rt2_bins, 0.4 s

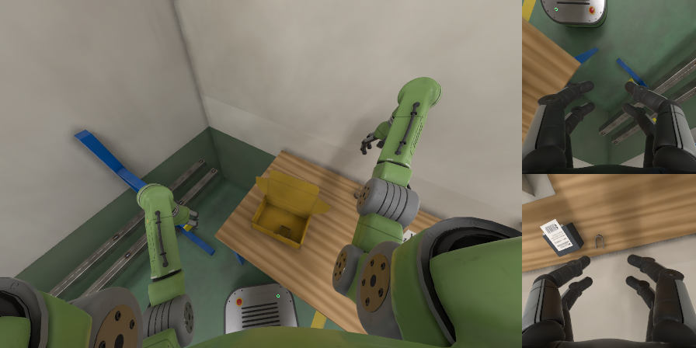R 518 -512 337, 9 -12 -99, 79 61 0, 52, tips 18 -34 146, 18 35 147, -18 34 146, -18 -35 146. L 409 260 134, 7 0 -100, 0 100 0, 43, tips 19 30 146, 18 -29 146, -18 -30 146, -18 30 147. Base. Head -7 53. Camera 109 -11 828, 60 -7 -80, -12 -99 0

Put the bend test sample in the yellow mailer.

0 128 128 128 128 128 128 148 128 128 128 128 128 128 128 128 128 128 128 128 128 128 128 128 128 128 167 128 128 128 128 128 128 128 128 128 128 128 128 131 123 136 128 128
